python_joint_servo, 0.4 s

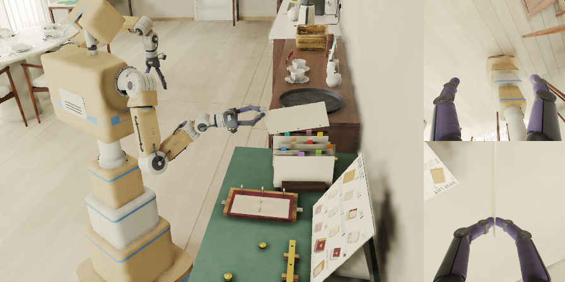R joints -18 16 13 130 49 -22 -69, 335 -607 354, 61 -78 16, 66 61 43, 0, tips 0 -6 145, 0 6 146. L joints 116 8 -103 88 -82 26 -100, 393 111 304, 0 0 -100, 0 -100 0, 126, tips 0 75 146, 0 -74 147. Torso joints 584. Base. Camera -790 -1430 1007, 63 61 -48, 68 -73 -6
right.servo_j([-0.308, 0.282, 0.221, 2.277, 0.862, -0.376, -1.212])
right.gripper.move(0.000)
right.move_thumb(0.000, -0.006, 0.145)
right.move_index(0.000, 0.006, 0.146)
left.servo_j([2.023, 0.136, -1.794, 1.543, -1.425, 0.445, -1.753])
left.gripper.move(0.126)
left.move_thumb(0.000, 0.075, 0.146)
left.move_index(0.000, -0.074, 0.147)
torso.move(0.584)
base.move(0.000, 0.000, 0.000)

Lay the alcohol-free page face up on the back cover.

right.servo_j([-0.731, 0.239, 0.295, 2.277, 0.847, -0.092, -0.561])
right.move_thumb(0.000, 0.016, 0.132)
right.move_index(0.000, -0.028, 0.122)
left.servo_j([2.024, 0.135, -1.797, 1.537, -1.425, 0.447, -1.757])
